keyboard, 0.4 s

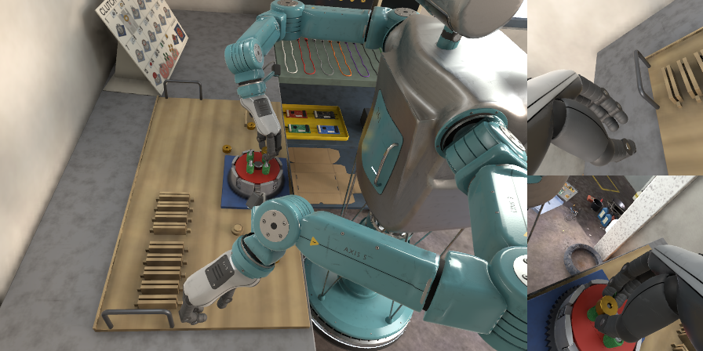R 52 590 657, 2 100 2, 43 1 -90, 20, tips 15 29 124, 24 65 126, 6 63 124. L -40 582 256, 0 100 0, 89 0 45, 21, tips 15 -29 125, 23 -64 126, 7 -65 126. Base. Camera 1552, 6 72 69, 100 -8 0

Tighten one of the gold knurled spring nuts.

R> a1 f1 i1 e37 j1 x17 thumb 1 9 -3 index -1 -3 -1 middle 0 -4 -1
